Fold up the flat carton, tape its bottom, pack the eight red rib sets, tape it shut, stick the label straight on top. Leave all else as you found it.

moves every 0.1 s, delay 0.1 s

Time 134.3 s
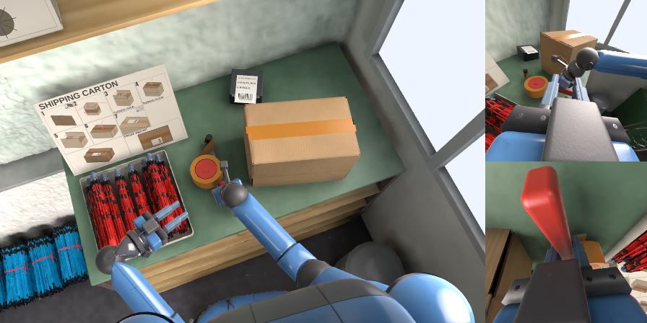C568 R486846364479588544410500456026e550783278 L460793330576518563564500423030e470789233

R495445501505506510500 L504499502
R492444503503511515500 L508498506500501500500
R489443504501515519500 L512498509
R488441505500519522500 L514498511500501500500
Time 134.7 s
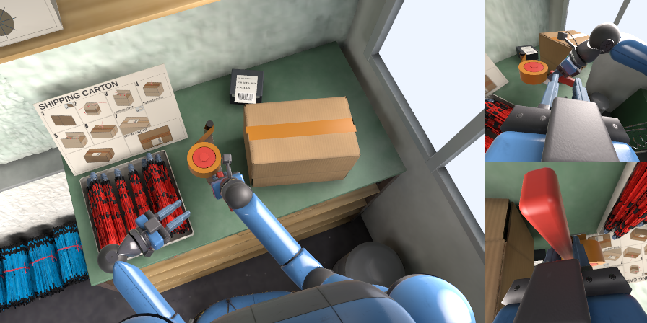C568 R484822364472580553407491465026e553784274 L462793331576518563564500423030e469789233

R495439509501520522500 L516497512
R503437513503519522500 L517497512500501500500
R510438516505518521500 L518497512
R516440518506518519500 L519497513500501500500
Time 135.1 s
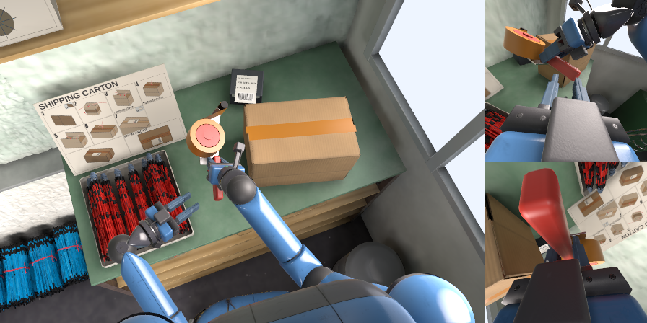C568 R482796368465569563409460493026e552784275 L469792336577518561562500422030e468789234

R524443521506519517500 L520497513
R530447523506518516500 L520497513
R536451524507518515500 L520496513500501500500
R542455525506519513500 L520496512
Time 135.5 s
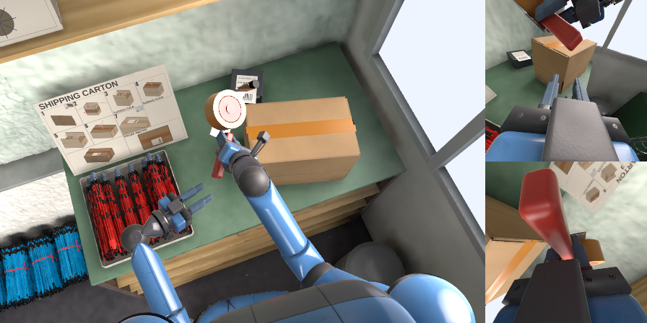C568 R492771377468555578424437513026e552783279 L478791342578518561562499421030e467789235

R548462524505519513500 L521497512
R552468524504518513500 L521497512
R555475523503518513500 L521496512
R557479522501519514500 L522495513500500500500
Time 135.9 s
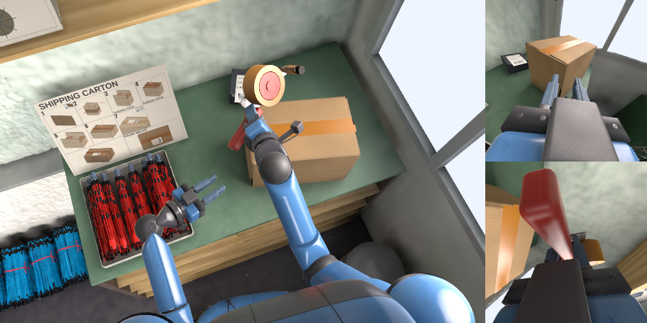C568 R513754388482544588445421529026e553781285 L488789348578518560561499421030e466789237

R559485520499519516500 L522495513
R560490518499519518500 L522496512
R560494515498519519500 L523495512
R559498512496518521500 L523495512501500500500
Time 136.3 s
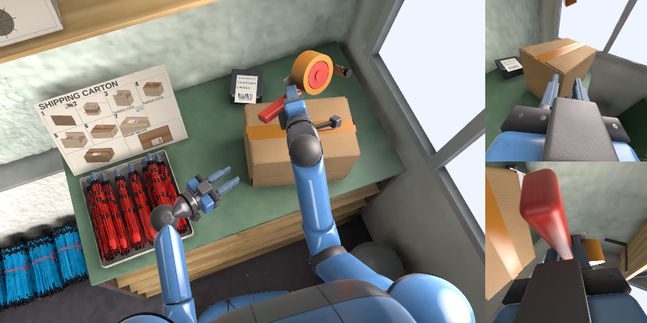C568 R540748397498543590478412542026e559779291 L498787354578518560561499421030e465789241

R557502510495517522500 L523496512
R555504508495517523500 L523496511
R551506505495517523500 L522496510
R546506502495516523500 L521497510501500500500
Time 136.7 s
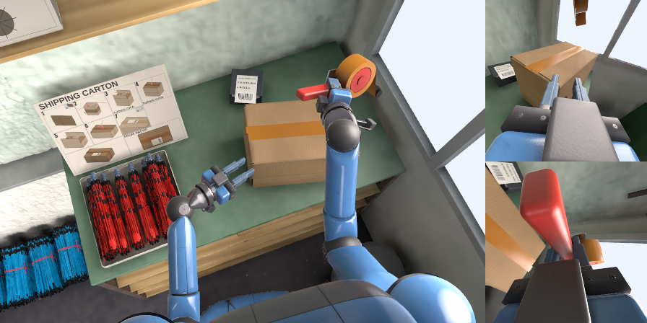C568 R566749402505552585522416550026e568777297 L509786360578517560561500421030e465789246

R542506499495515523500 L521497510501499499500
R540506498495515523500 L521498509
R539505498496515524500 L521498509
R539504497496515524500 L522498509
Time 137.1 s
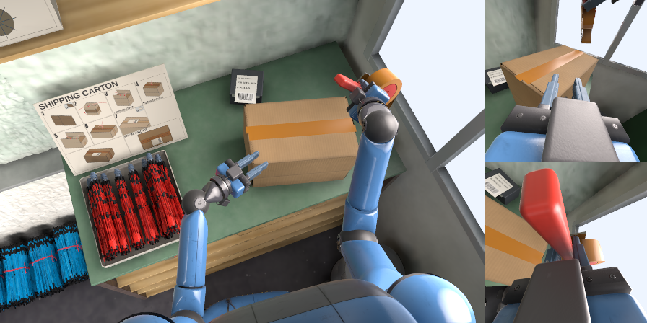C568 R583752402504560580559434547026e577775301 L517785364578517560561500421030e466788250

R538503496495515524500 L523501509500499500500
R537500496495515524500 L524501509
R538497497496516523500 L525504509500499501500
R538496498496516522500 L526506509500499501500
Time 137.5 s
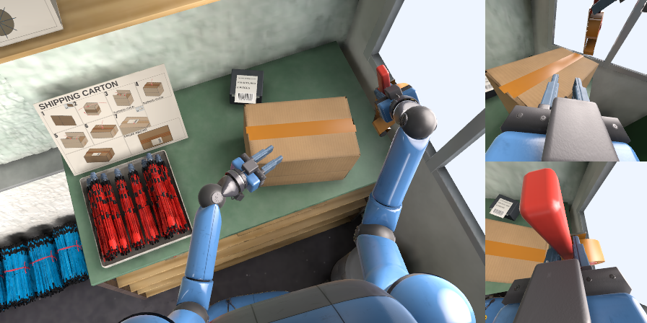C568 R602755401495567574591472531026e588772303 L529785369577516561562500422030e469787255

R531507499497512518500 L520508507
R522521499499508512500 L513509504499499500500
R513535499500504507500 L506510501
R507542499500501504500 L500510499
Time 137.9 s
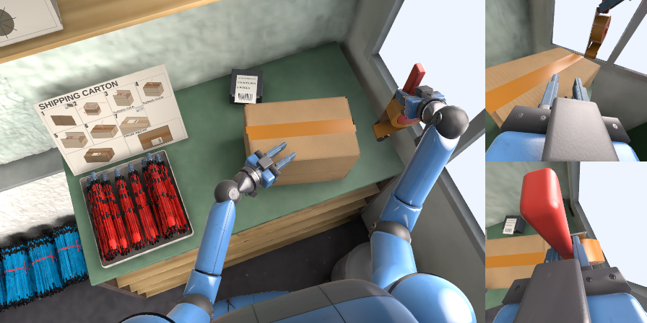C568 R616759401490568573599501513026e596770302 L538789372576518562563500422030e471786259

R505546499499500503500 L498510499
R505543499499500502500 L499510499
R503526499 L500506500
R501507498500500500500
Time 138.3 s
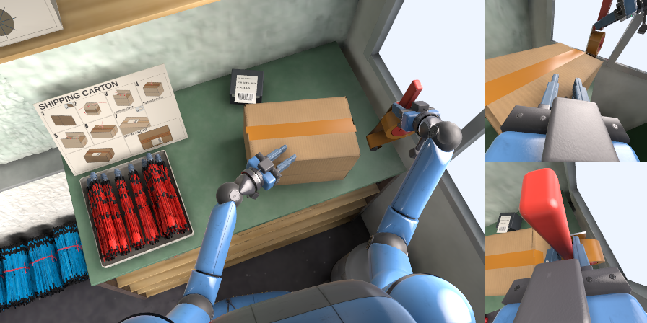C568 R619779401486567573599507512026e594775295 L539793372576518562563500423030e471787259

hold
R499498499
L499502499
R499499500500500500500
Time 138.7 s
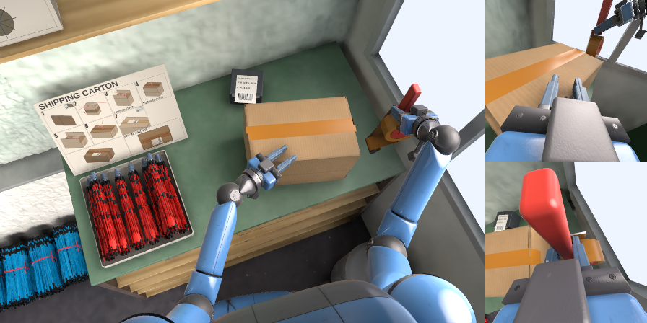C568 R620781401486567573599507512026e594776294 L539794372576517562563500423030e471786259

R497494500501501503500 L499503499
R492485501504505509500 L499505499
R488480502505507512500 L498508498
R486478502506507512500 L497510498
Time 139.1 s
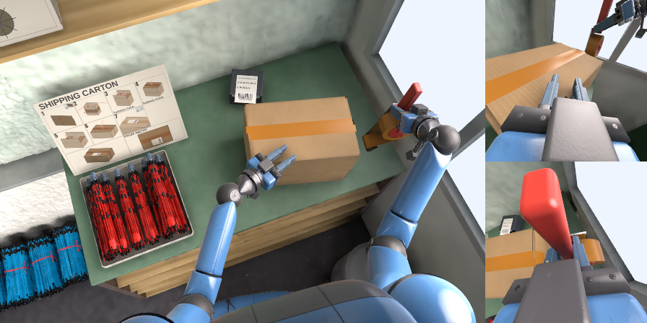C568 R618779401484564575599514509026e594776294 L539794372576517563563500423030e471786259

R483482502505506509500 L498511499499500501500
R477489501502503504500 L499512499
R479490500 L500512499498500502500
R484486500500500501500
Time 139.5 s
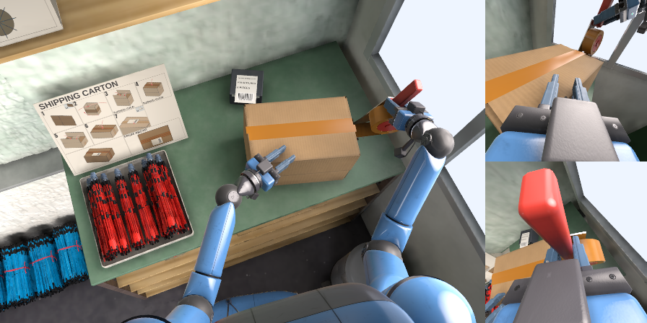C568 R611771401484557580597525502026e591778292 L538794372576514563564500423030e471787259

R489481501500500500500
R491479501500499499500
R490479500500499498500
R488480500501500497500
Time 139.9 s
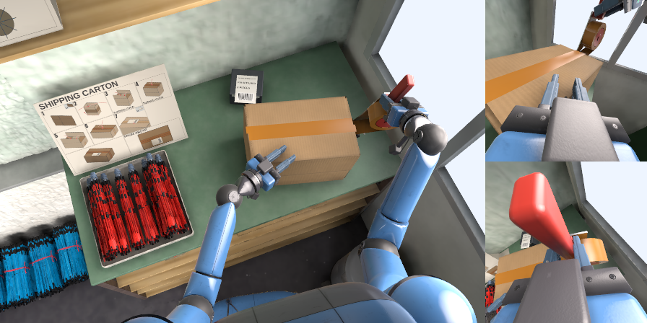C568 R606764401487558581598520502028e589777294 L538794372576514563564500423030e471787259

R486481501501500496500
R484482501501500494500
R481484500500499493500
R479487499500499492500
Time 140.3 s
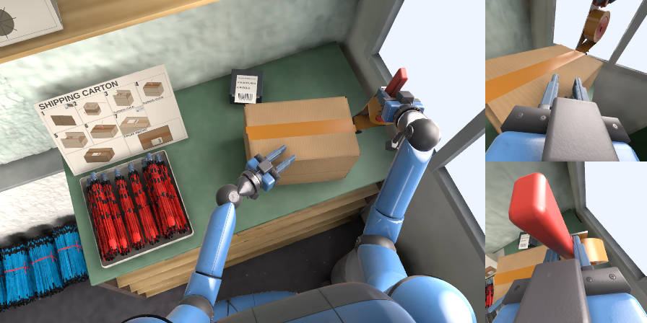C568 R601756401494557582600509501028e587776297 L538794372576514563564500423030e471787259

R476491499501499492500
R473496499501500492500
R470499499500500493500
R469502499500499495500
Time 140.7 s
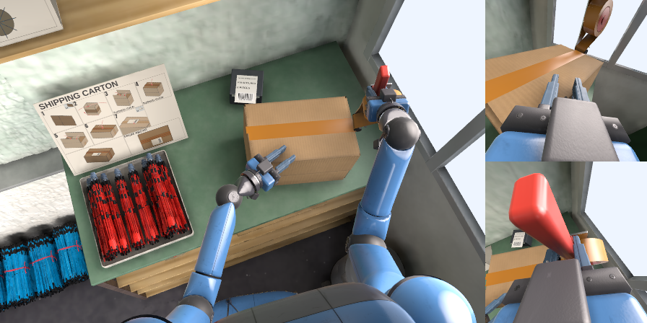C568 R592751400503557582600492502028e580776298 L538794372576514563564500423030e471787259

R468504499500499498500
R468506499499500500500
R467507499498500501500
R465508499498499502500
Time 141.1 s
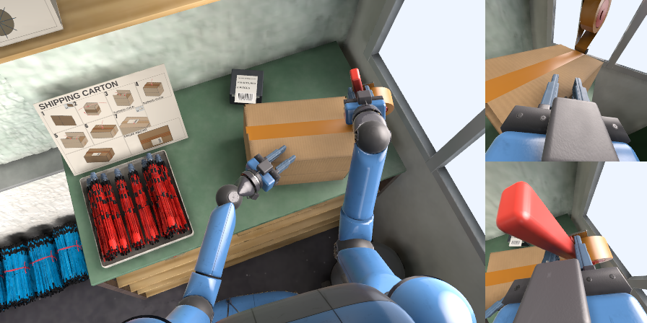C568 R580750399509554584598482501032e573778296 L538794372576514563564500423030e471787259

R465508500498499502500
R465508500498500502500
R465508500498500501500
R464508500
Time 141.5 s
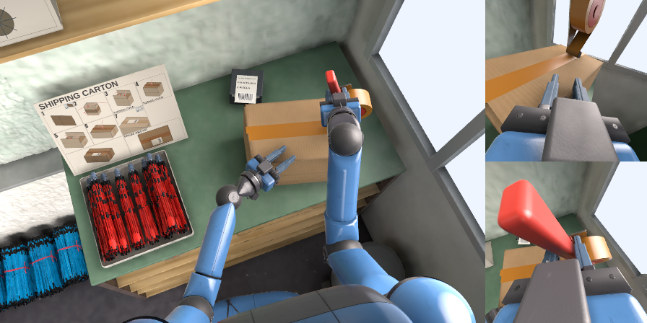C568 R564750397509554583598481501031e566778296 L538794372576514563564500423030e471787259

R464508500
R464508500499500501500
R464508500499500500500
R464508500498499500500
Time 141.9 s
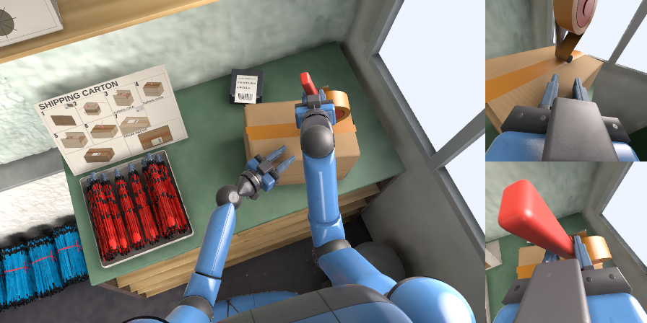C568 R549750396511554583598479501031e559777295 L538794372576514563564500423030e471787259

R465508500498499500500
R465508500499500500500
R466508499499500499500
R466508499499500498500
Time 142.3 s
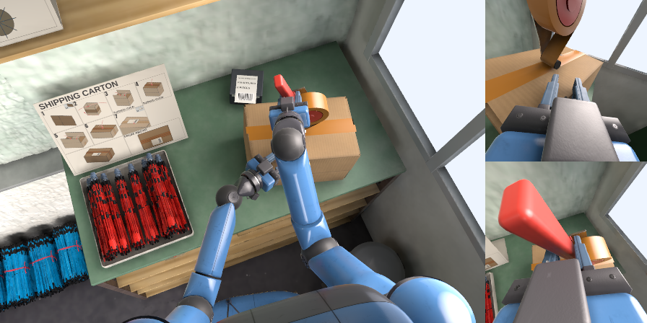C568 R536751395512554583597476502031e551775295 L538794372576514563564500423030e471787259

R467508500499500498500
R467508500499499498500
R467508500499499497500
R467507500499500497500
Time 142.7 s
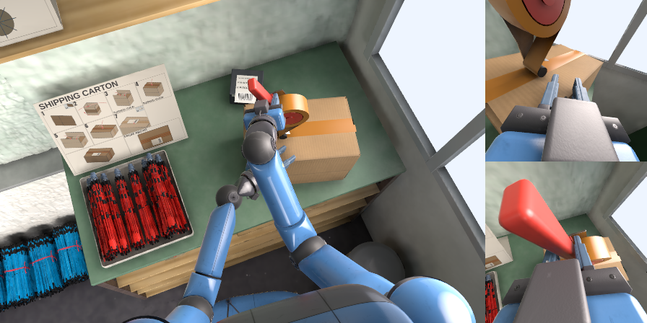C568 R519751393515552584595470501031e544773295 L538794372576514563564500423030e471787259

R474506501499500499500
R488506502
hold
hold
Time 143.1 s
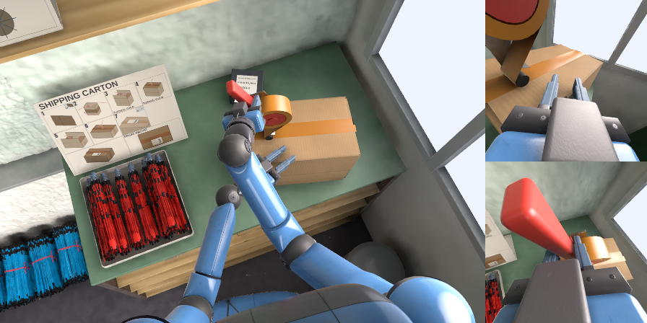C568 R509752393518551584594465501030e538771295 L538794372576514563564500423030e471787259

R500506503
R491507502499500498500
R476509500499499493500
R464509499500499490500
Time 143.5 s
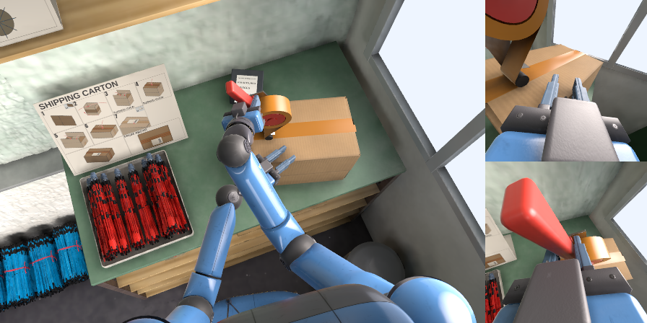C568 R508752393519551584593463501030e537770295 L538794372576514563564500423030e471787259

R461509498500499489500
R464509498500499490500
R468511499500499490500
R470511499501500490500
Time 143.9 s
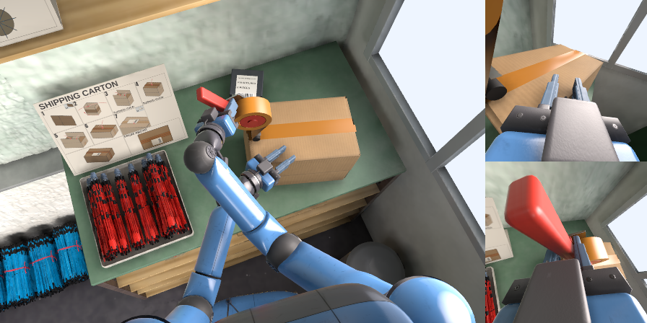C568 R492755391526546585585448502029e528765294 L538794372576514563564500423030e471787259

R470511499501500491500
R473510500500498489500
R478510500498495485500
R482506499498494482500
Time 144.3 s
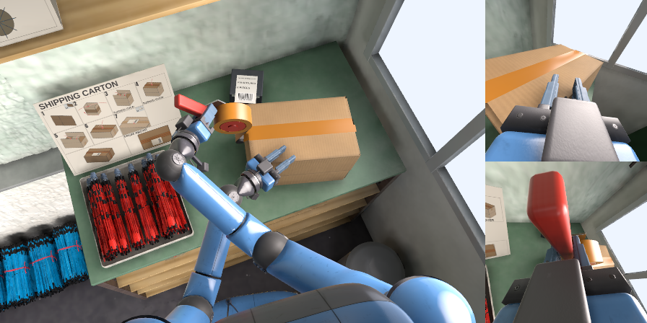C568 R479759390534540585574433502026e519759293 L538794372576514563564500423030e471787259

R483506499498493481500
R489507499499495483500
R498508500500498487500
R503507502500499491500
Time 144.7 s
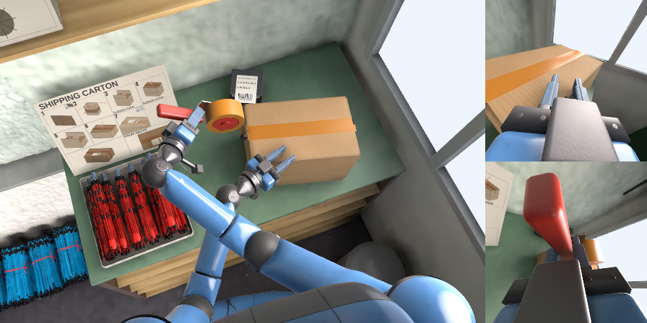C568 R472762389536533587553416510026e515756293 L538794372576514563564500423030e471787259

R503504502
hold
hold
hold
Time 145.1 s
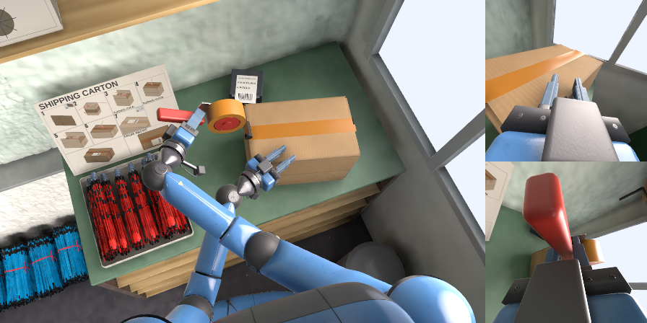C568 R473764389537531588547412510026e515756292 L538794372576514563564500423030e471787259

R500499501501500499500
R498502501
R494507501
R492509501
R494509501
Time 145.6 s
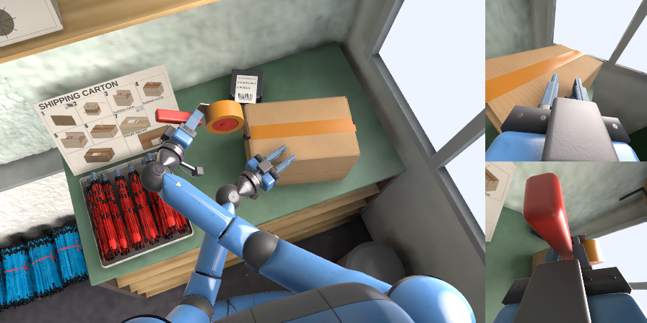C568 R471766389538530588547412510026e514756293 L538794372576514563564500423030e471787259

R499505501
R504499501
R507495501
R508494502
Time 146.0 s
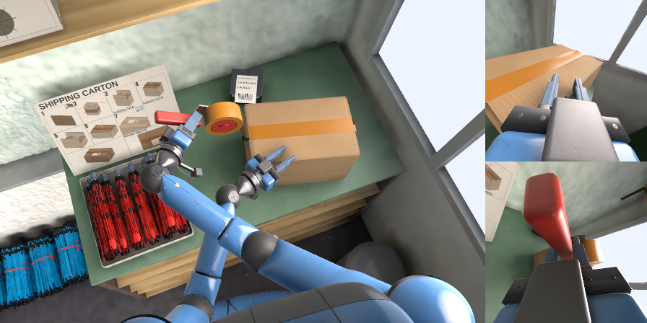C568 R471767389537530588547412510026e514755293 L538794372576514563564500423030e471787259

R507496502
hold
hold
hold
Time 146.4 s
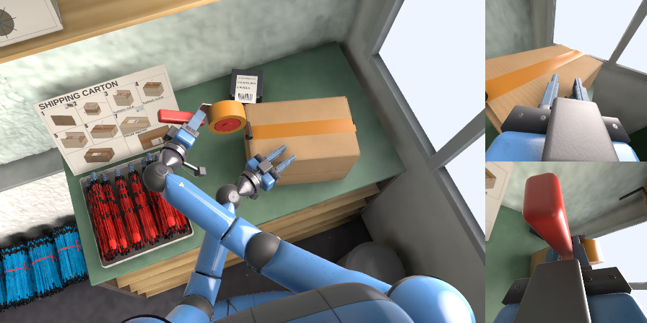C568 R473766389537530588547412510026e516757292 L538794372576514563564500423030e471787259

hold
hold
R500501503
R500501504
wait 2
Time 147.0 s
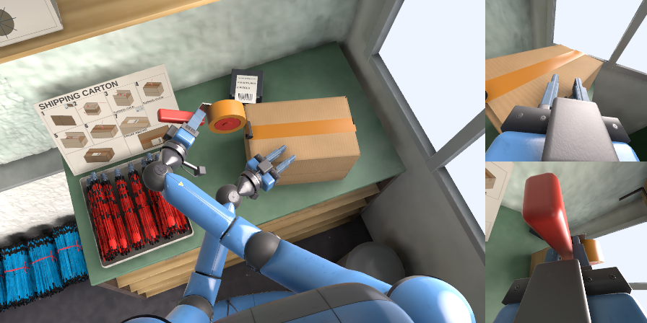C568 R473766390538529588547412509026e515757293 L538794372576514563564500423030e471787259

hold
R495503501
R490507500
R492511500
R497510501500500499500
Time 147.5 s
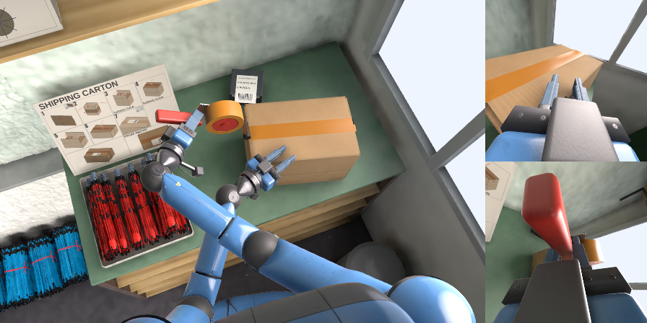C568 R471768390538530588547412510026e514755293 L538794372576514563564500423030e471787259

R504504502
R509496503
R512491503
R513491503
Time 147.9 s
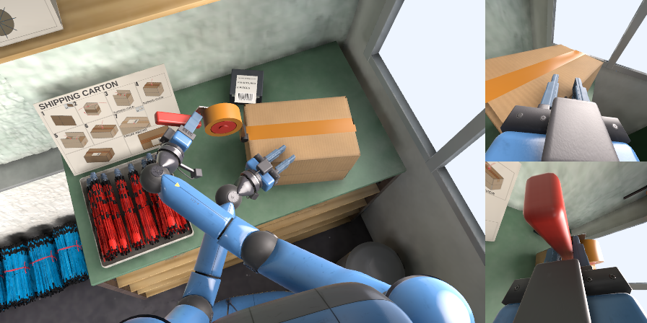C568 R470769390537531588549413510027e514755293 L538794372576514563564500423030e471787259

R510494503
hold
hold
hold
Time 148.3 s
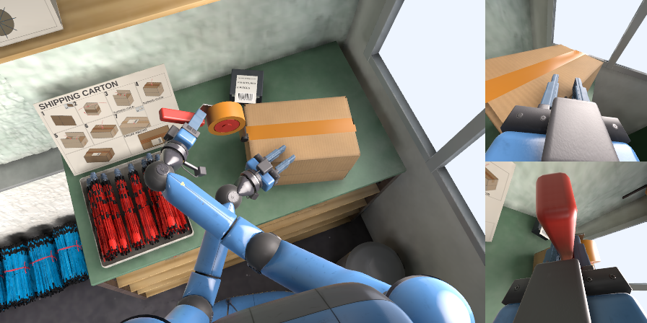C568 R473767390536531588549414510029e516758292 L538794372576514563564500423030e471787259

R504506502
R504513502
R503515502
R503515502
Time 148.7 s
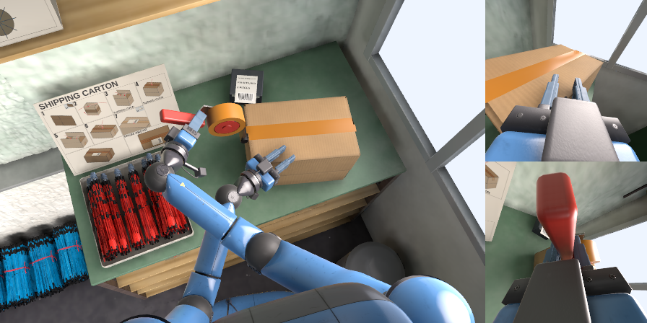C568 R473770390537531588549414510029e516758292 L538794372576514563564500423030e471787259

R503515502
R503515502
R505511502500500499500
R508506502500500503500
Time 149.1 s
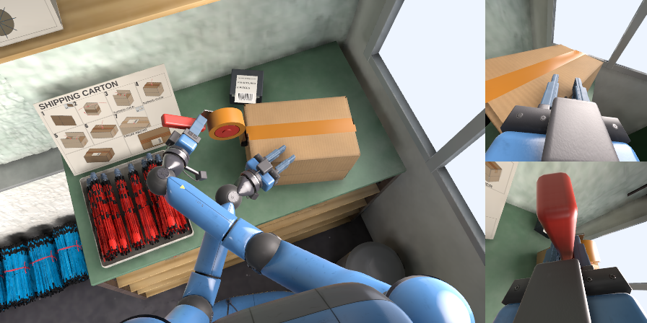C568 R473776390537531588549413510029e516758292 L538794372576514563564500423030e471787259

R513498503499500508500
R517490503499500512500
R520488503499501514500
R519489503499501514500
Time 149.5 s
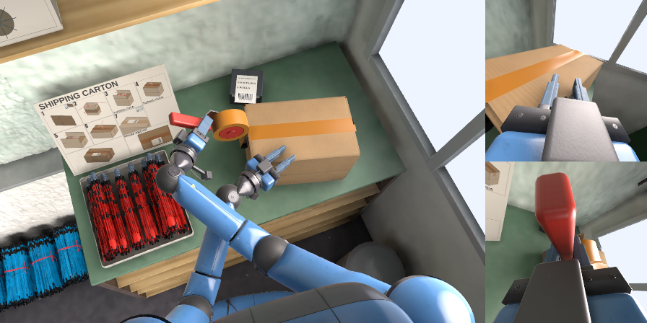C568 R477776390532537587561422511028e522763291 L538794372576514563564500423030e471787259

R512493503500500508500
hold
R501500502
hold
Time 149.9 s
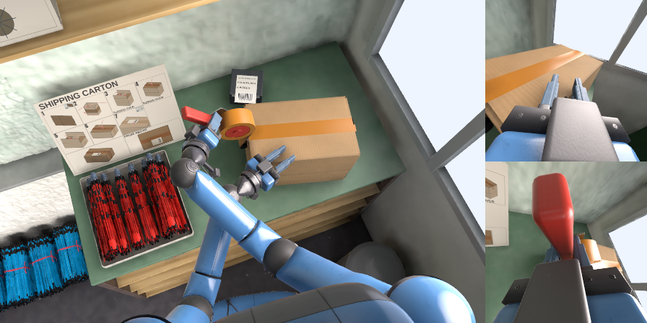C568 R482773391526543587573432512028e527767290 L538794372576514563564500423030e471787259

R500499502
R495495501500500499500 L500511499
R490490500500500502500 L500509499
R490481500500500506500 L498500499
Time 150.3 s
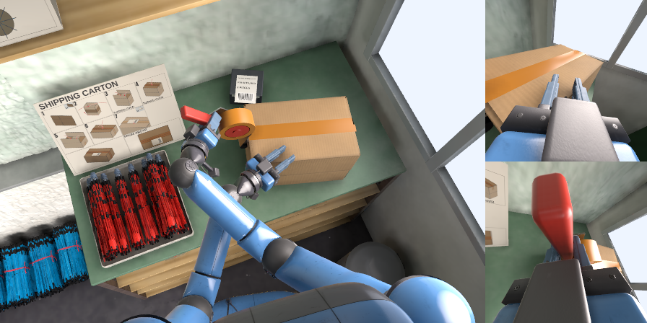C568 R481772391526543587573432512028e526766291 L538794372576514563564500423030e471787259

R493474500499499510500 L494491497
R497468500499500512500 L485487490
R498468499499499510500 L477488482
R495473497501493501500 L475489482
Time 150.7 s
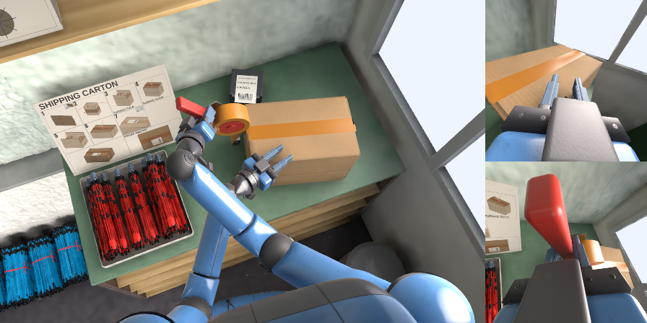C568 R478762391519547586582444513026e524764293 L534791371576517563564500423030e470787256

R491480496502487490500 L477489486501501500500
R491488498503485484500 L478490490501501499500
R494493501503484483500 L479492492501501499500
R498498503502484481500 L479494492
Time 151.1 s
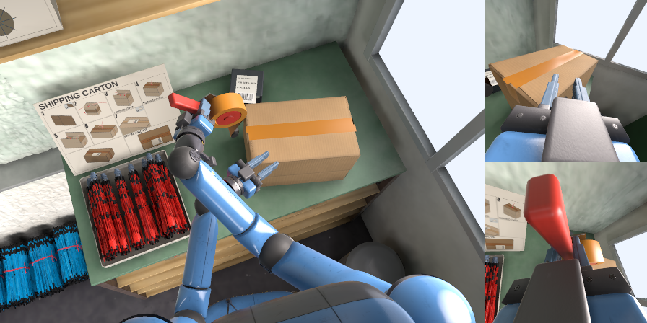C568 R475753390509545589573437525026e524764293 L523786364577516562563500422030e467788249

R503501505502485480500 L479494491501501500500
R506504506502485480500 L479496490
R508508507502486480500 L479497490
R509511507502486480500 L479499490
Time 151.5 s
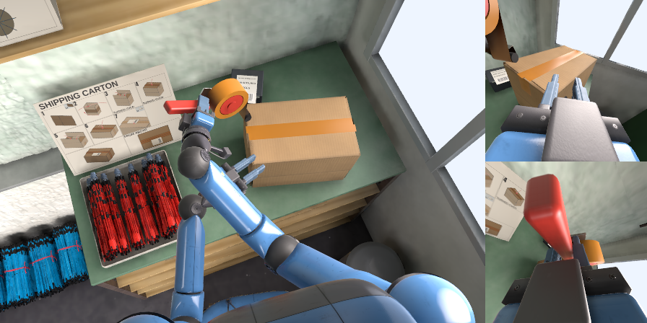C568 R475754393499542591544419538026e528767292 L514784360577516561562501422030e466789246

R510514508501486479500 L479501489500501500500
R510517507501486479500 L479502489
R508519506501486479500 L479502489
R506519504501486480500 L479503489
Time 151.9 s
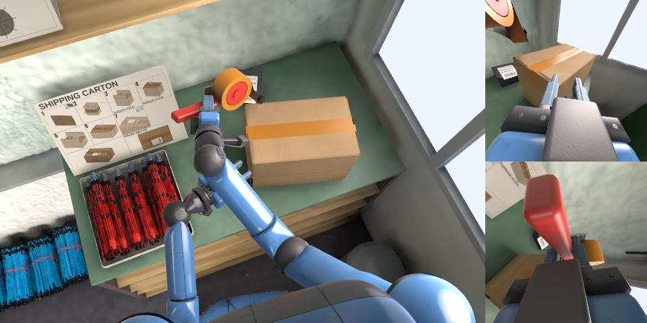C568 R480761396492542590508410543026e534771292 L504784356578516561561501421030e465789242

R504520502501486480500 L479503489499500500500
R502521500502486480500 L480504488
R499521499502485481500 L480504488
R496522496502484481500 L480504488
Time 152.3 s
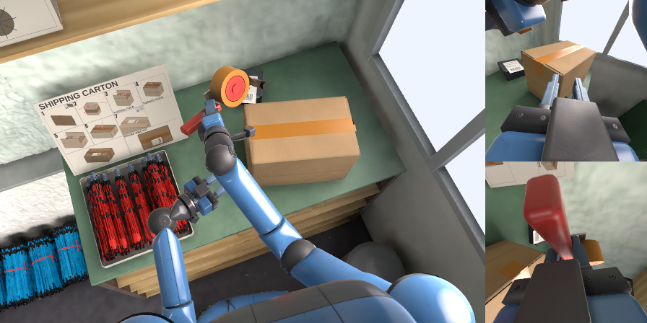C568 R481770398485545588471413540026e539773291 L494786351578516561561500421030e465789238

R494521494503484481500 L480505488
R492523491503484481500 L480505487499500501500
R491523489503484482500 L481505487
R490524486504484482500 L481504488
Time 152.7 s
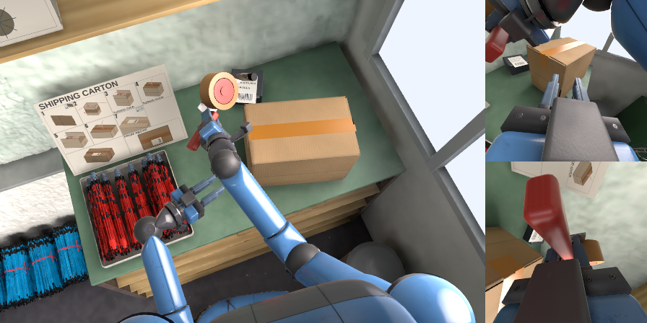C568 R478781396476549584438426526026e542776288 L485788346578517561562500421030e466789236

R490526483504484483500 L481504488
R491527481504484483500 L482504487
R493528479505483482500 L483504487500499500500
R497530477506483483500 L483504487
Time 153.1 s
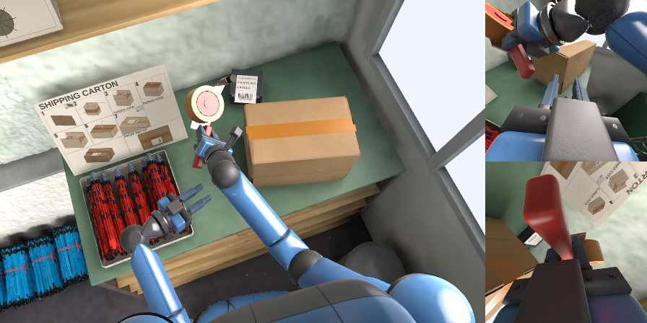C568 R474793389469553579416445505026e544778284 L476790340578518561562500421030e467789234

R502532476506484483500 L483503487
R506534475506485483500 L483503488500499500500
R509535475506486483500 L484503488
R515533476505488485500 L486502489
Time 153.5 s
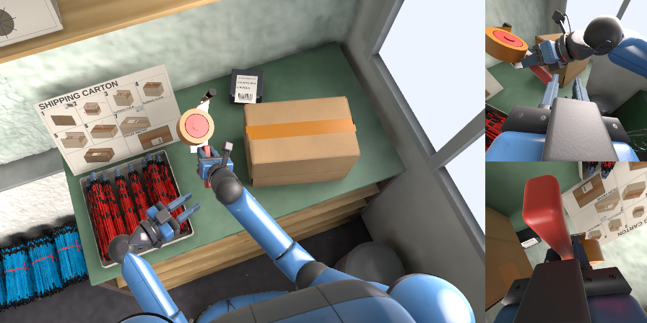C568 R473806380465556575407468481026e549783277 L469791336577517562563500422030e469789233

R520529478505490487500 L488501491
R523528479505491487500 L489501492500499500500
R521525481505492489500 L490502492
R513515488503495494500 L495501495
